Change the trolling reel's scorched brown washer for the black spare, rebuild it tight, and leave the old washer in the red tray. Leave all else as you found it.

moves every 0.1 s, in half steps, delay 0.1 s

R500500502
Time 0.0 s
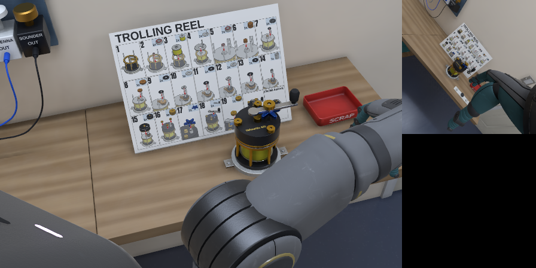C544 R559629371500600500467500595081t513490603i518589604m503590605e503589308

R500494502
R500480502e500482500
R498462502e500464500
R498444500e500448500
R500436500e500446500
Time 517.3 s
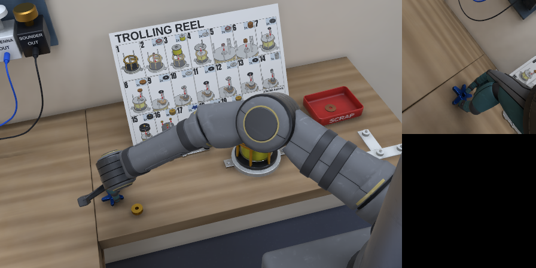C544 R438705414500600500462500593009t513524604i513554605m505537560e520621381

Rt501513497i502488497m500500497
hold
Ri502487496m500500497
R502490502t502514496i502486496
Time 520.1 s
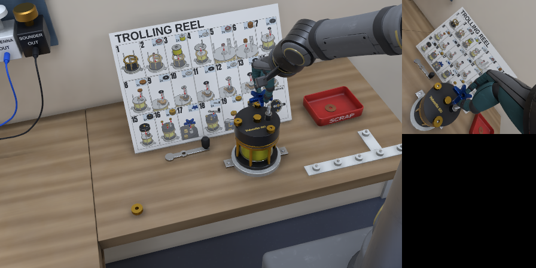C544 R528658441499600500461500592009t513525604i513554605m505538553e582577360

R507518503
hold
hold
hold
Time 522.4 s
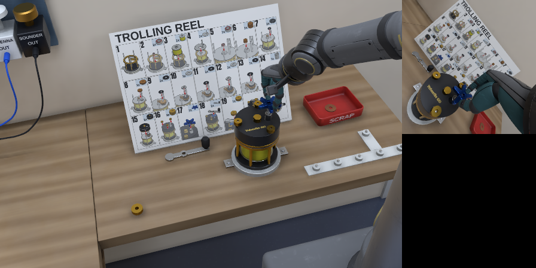C544 R530664441500600500461500592009t513525604i513554605m505538553e581578362

hold
hold
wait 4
R500506502
R500514502
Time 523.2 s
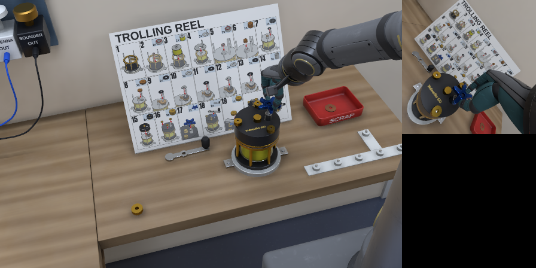C544 R530664441500600500461500592009t513525604i513554605m505538553e580577362

R500520502
R500520500t502513496i502485495
R502514500
hold
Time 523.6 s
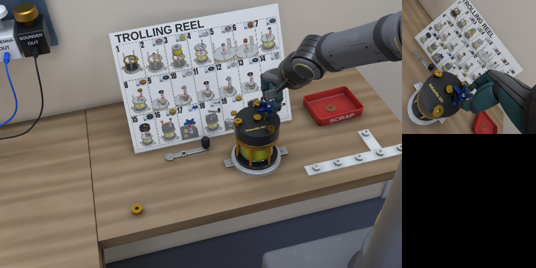C544 R530667441500600500461500592009t513525604i513554605m505538553e579578364

hold
hold
R500500502t501510497i501489497
R501502504t500503499i500496499
R501502506t500499500i500501500
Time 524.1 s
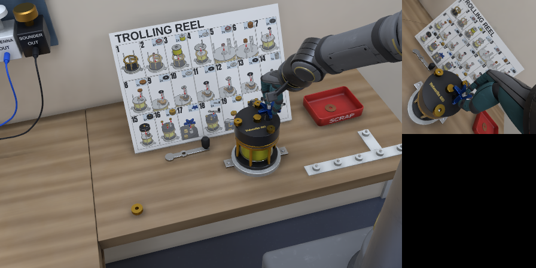C544 R530668442500600500461500592010t513524605i513554605m505538553e579578364

R503502506
R501500508i500502500
R499500508t500501500i500501500
R498500510t500498500i500504500
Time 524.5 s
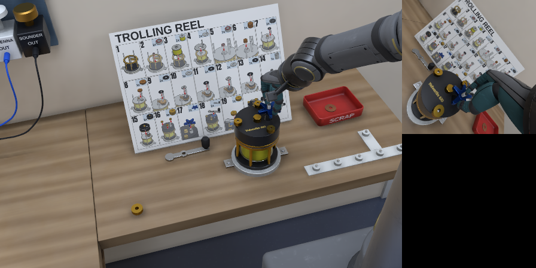C544 R530668442500600500461500592014t514520605i513556605m505538553e580578365

R498500510t499499499i500503500m500500502
R498500512t499494499i500508500m500499505
R498500510t498500499i500502500m500499506
R498500510t498496499i500506500m500499506
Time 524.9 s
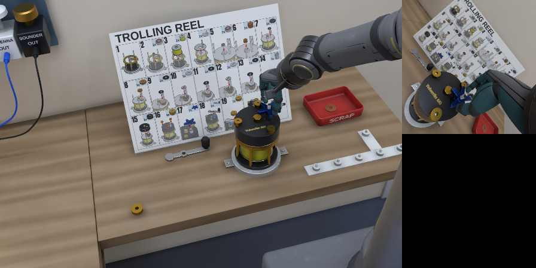C544 R529668444500600500461500592023t514514604i513562605m505537557e580579366

R498500510t498499500i500503500m500500504
R498500510t498494499i500508500m500500503
R498500510t498498500i500503500
R498500510t498494500i500507500
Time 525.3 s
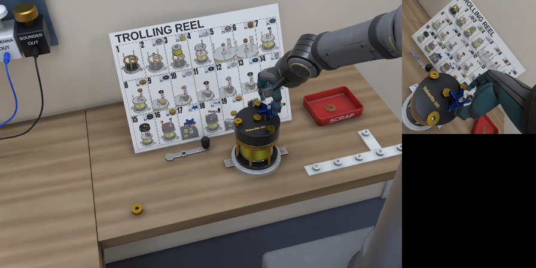C544 R529668445500600500461500592032t513507604i513567606m505536561e580580367

R495500509t498490500i500510500m500500501
R484500502t497486499i500513500
R471500496t498488499
R459500498t500497500
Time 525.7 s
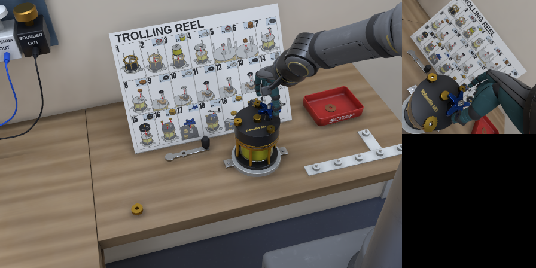C544 R527668446500600500461500592048t511496604i512578606m505536562e579580368

R457500509t502503501
R463500524t504506501
R473500536t504506501
R488500544t503506501
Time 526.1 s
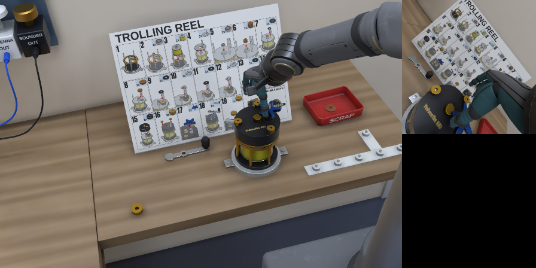C544 R520668448500600500461500592051t512495604i512581606m505536562e576582373

R505500546t502506501
R522500541
R537500531t499505501e528514514
R545500514
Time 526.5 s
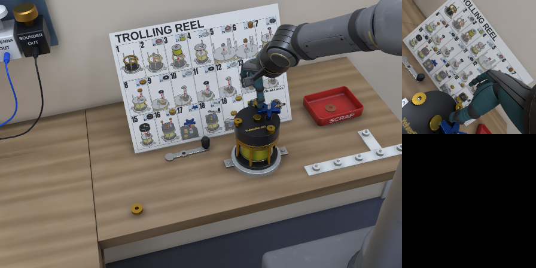C544 R521668454500600499461500592047t516499605i512581606m505536562e577585377

R548500497t496502500
R541500480t496499500
R533500467t495497499
R516500457
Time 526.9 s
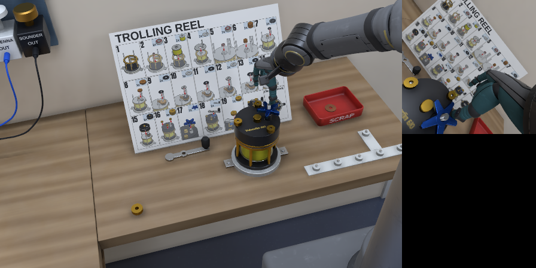C544 R528668454500600500461500592043t514504605i512581606m505536562e581584375

R499500454t497494499
R480500461t499494499
R467500469t501494499
R457500484t503494499
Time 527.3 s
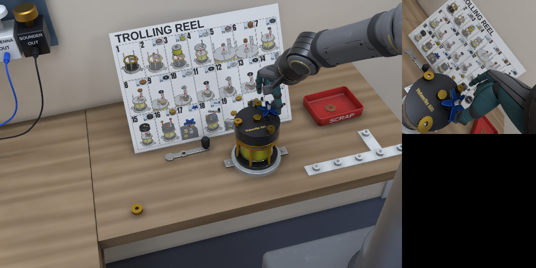C544 R527668446500600500461500592047t509499604i512581606m505536562e579580369

R455500499
R458500518t505498500
R469500533t505500501
R482500541t505502501
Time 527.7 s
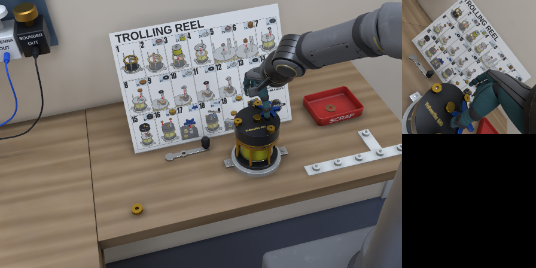C544 R520668448500600500461500592053t512493603i512581606m505536562e576581372

R499500547t503504501
R516500542t502506501
R532500536t500506501e525518518
R542500522t498506501e529508506
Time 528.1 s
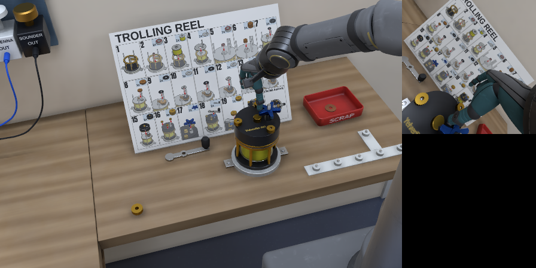C544 R521668454500600499461500592051t517495604i512581606m505536562e577584377

R548498507t496505501e529500492
R545500487e521490479
R538500472t494500500e513482468
R522500460t495498499e503478465
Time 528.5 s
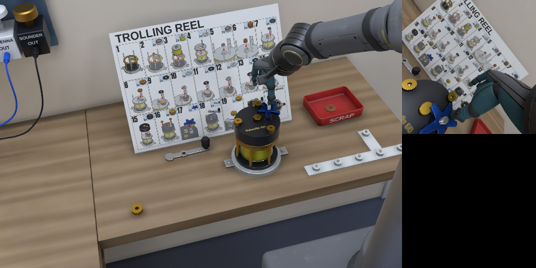C544 R529668454500600500461500592043t514503605i512581606m505536562e582584375

R507500454t496496499e495476464
R489500455t498494499e483480470
R474500463t500494499e477484479
R460500478t502494499e473492494
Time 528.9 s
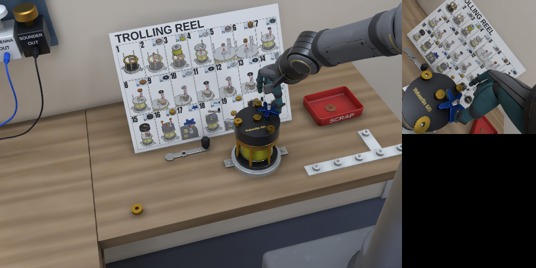C544 R528668447500600500461500592046t509500604i512581606m505536562e580580369

R454500491t503495499e475500508
R457500509t504497500e481510521
R461500524t505499500e489518532
R476500540t505501501
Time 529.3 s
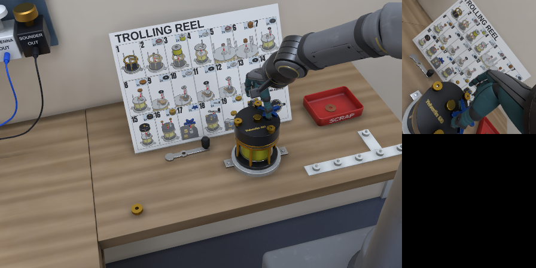C544 R521669447500600500461500592053t510493603i512581606m505536562e576581372

R489500546t504503501
R509500547t503504501
R524500541t501506501
R538500527t499506501
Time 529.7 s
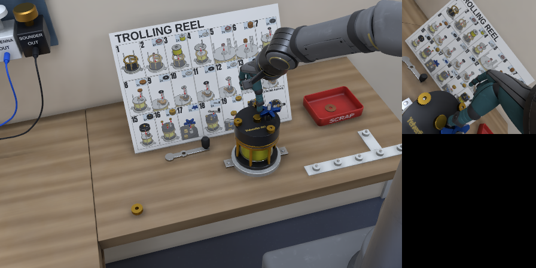C544 R521669454500600499461500592052t517494604i512581606m505536562e578585378

R546500513t497506501
R548500495
R543500479t495501500
R529500465
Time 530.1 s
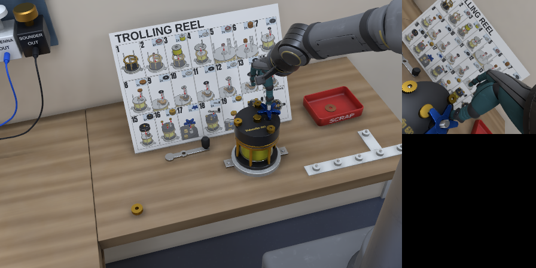C544 R528669454500600500461500592044t515502605i512581606m505536562e581584375

R516500457t497497500
R497500456t498495499
R482500458t500494499
R465500471t502494499
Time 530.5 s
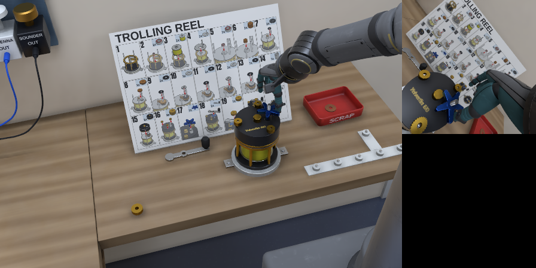C544 R529669447500600500461500592045t510501605i512581606m505536562e580581370

R457500484t503495499
R454500501t504497500
R458500518t505499500
R469500533e496522539
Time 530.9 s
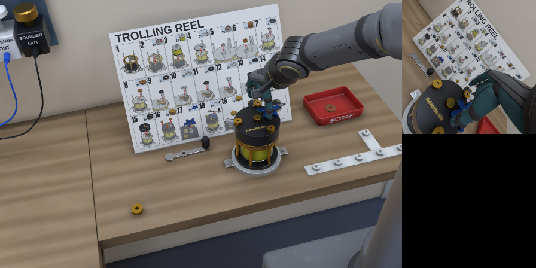C544 R522669446500600500460500592052t512494604i512581606m505536562e576581371

R482500543t504503501e504526542
R501500546t502504501e512524537
R517500544t501505501e516520528
R533500533t500506501e522514515
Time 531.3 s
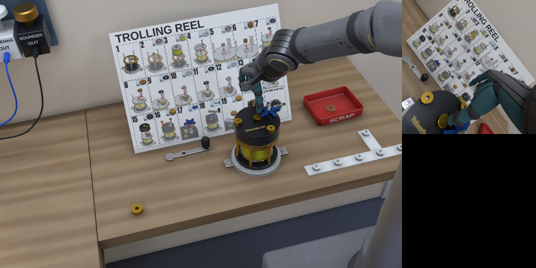C544 R520669453500600500461500592052t517495604i512581606m505536562e577585377

R543500520t499506501
R547500503
R545500487t496502500
R536500472
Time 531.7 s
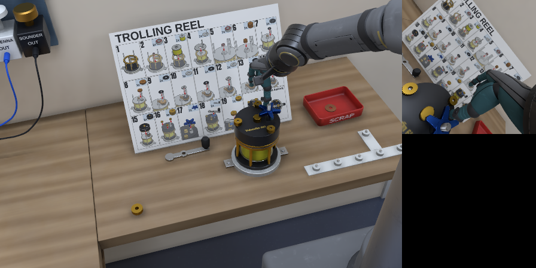C544 R526669455500600500461500592045t518502605i512581606m505536562e580585377

R523500462t496498500
R513500468t497496500
R505500481t498494499
Rt500494499
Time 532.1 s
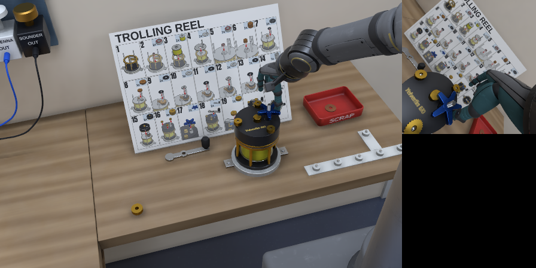C544 R530669450500600500461500592045t513502605i512581606m505536562e581582371

hold
Rt502495499
hold
hold
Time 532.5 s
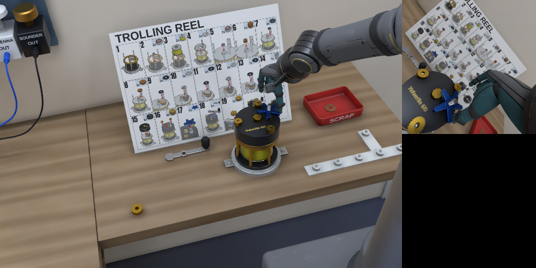C544 R530669450500600500461500592048t512498604i512581606m505536562e581582372

Rt503498500
R500498500
hold
hold
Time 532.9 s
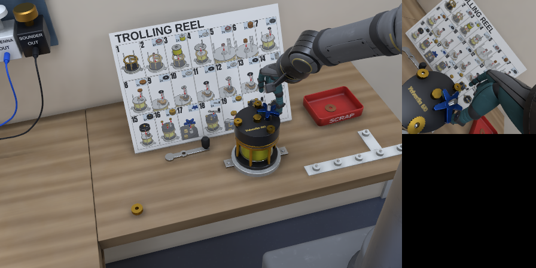C544 R530669450500600500461500592049t513497604i512581606m505536562e581582371

Rt502500500
R497498496
R497498492
R496498488
R494500487
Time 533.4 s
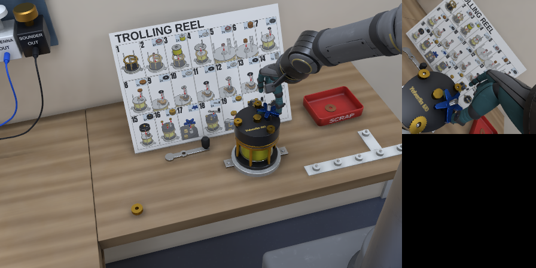C544 R530669449500600500460500592048t513498604i512581606m505536562e581581371

R494500487t502500500
R492500487
R492498489
R490500489
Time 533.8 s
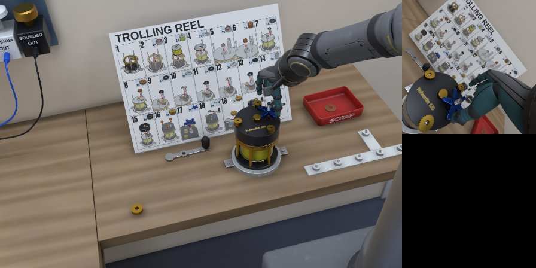C544 R529669447500600500460500592048t513499604i512581606m505536562e580581370

R488500490
R486500490t504499500
R485498492
R483498494
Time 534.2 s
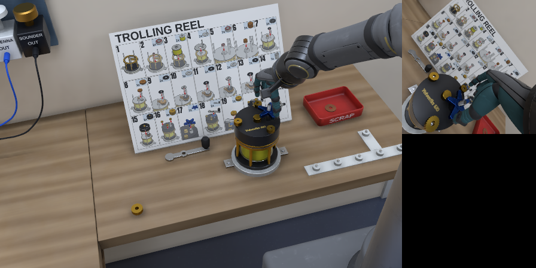C544 R527669446500600500460500592047t508500604i512581606m505536562e578580369

R481498495
R481498497
R500500500500500500500
R504498497t510501501
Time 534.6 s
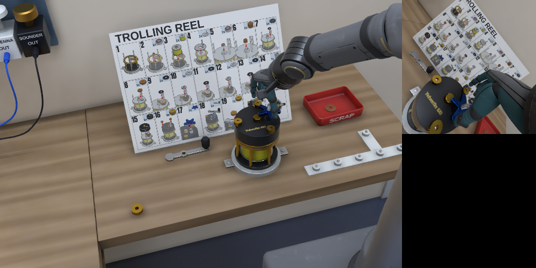C544 R526669445500600500460500592049t506497603i512581606m505536562e577580369

hold
R500498498500502500500t508502501
hold
hold
R505498503t507502501
